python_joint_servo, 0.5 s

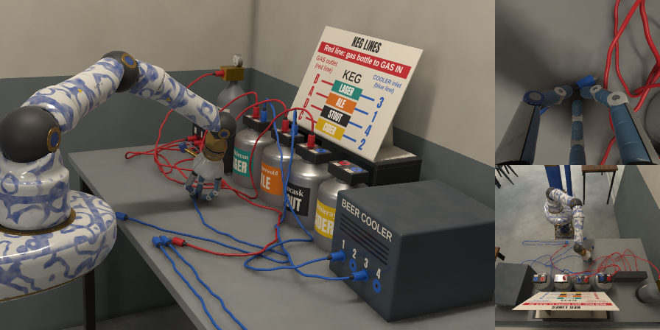R joints -48 74 -44 69 80 64 -24, 570 353 785, -5 41 -91, 99 14 1, 17, tips 0 -18 146, 12 7 145, -15 8 146. Torso joints 544. Base. Camera -122 -1206 1478, 45 83 -33, 89 -46 6
arm.servo_j([-0.846, 1.296, -0.775, 1.198, 1.403, 1.123, -0.417])
arm.gripper.move(0.017)
arm.move_thumb(0.000, -0.018, 0.146)
arm.move_index(0.012, 0.007, 0.145)
arm.move_middle(-0.015, 0.008, 0.146)
torso.move(0.544)
base.move(0.000, 0.000, 0.000)

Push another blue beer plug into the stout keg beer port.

arm.servo_j([-0.851, 1.269, -0.780, 1.226, 1.393, 1.130, -0.426])
arm.gripper.move(0.024)
arm.move_thumb(0.000, -0.022, 0.147)
arm.move_index(0.018, 0.010, 0.147)
arm.move_middle(-0.016, 0.009, 0.147)
